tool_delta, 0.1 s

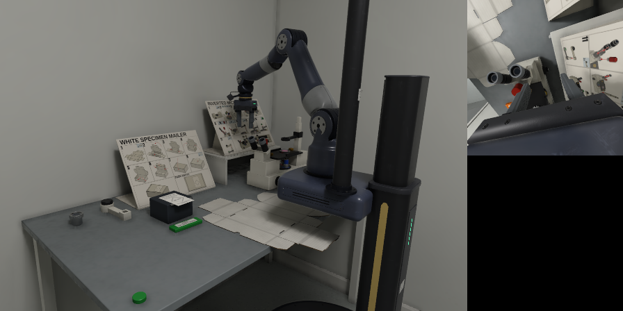R 59 207 1568, 1 100 1, -73 0 68, 64. Base. Camera 1265, 0 22 97, 100 -2 0

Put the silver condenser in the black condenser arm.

R544516515500500500500
